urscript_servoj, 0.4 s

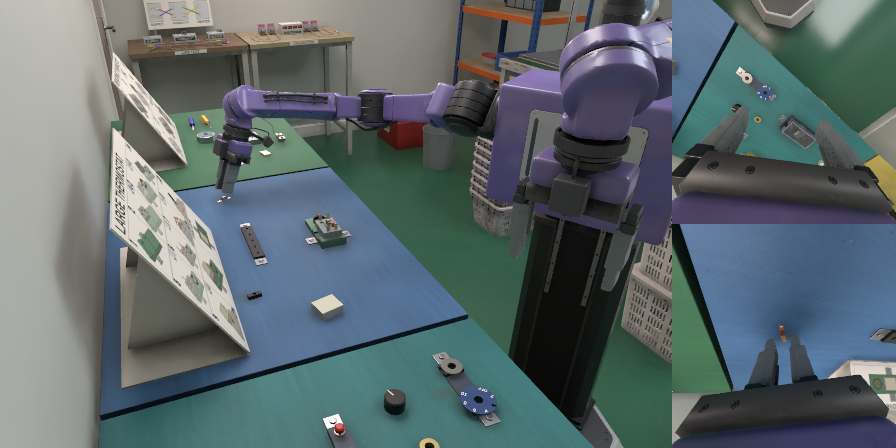R joints 130 110 63 74 -69 -92 3, 362 -747 886, 37 -6 -93, 15 99 0, 20. L joints 147 8 36 75 5 -98 62, 540 101 1099, 0 0 -100, 0 100 0, 94. Torso joints 687. Camera 1083 216 1426, -67 -56 -49, -63 77 -2
servoj([2.2773, 1.9165, 1.0956, 1.2959, -1.2028, -1.6130, 0.0459]) # right
rq_move(200) # right
servoj([2.5617, 0.1335, 0.6215, 1.3074, 0.0906, -1.7017, 1.0754]) # left
rq_move(0) # left
set_torso([0.687])

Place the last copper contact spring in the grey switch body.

servoj([2.2744, 1.9166, 1.0480, 1.2861, -1.2157, -1.5479, 0.0230]) # right
